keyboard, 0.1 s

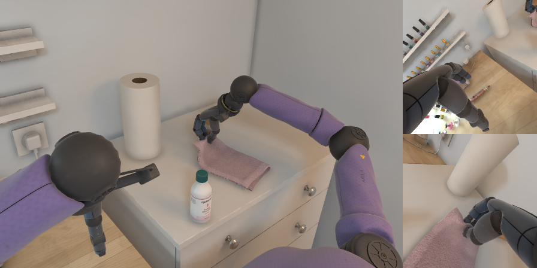R 39 556 892, 2 100 -2, -78 3 62, 2, tips 17 33 104, 26 50 105, 7 50 105. L -161 404 392, 0 100 0, 64 0 -77, 83, tips 17 11 104, 26 -92 107, 7 -92 107. Camera 628, 2 52 85, 100 -4 0

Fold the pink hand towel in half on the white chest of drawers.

R> a4 f7 w4 k1 l1 x2
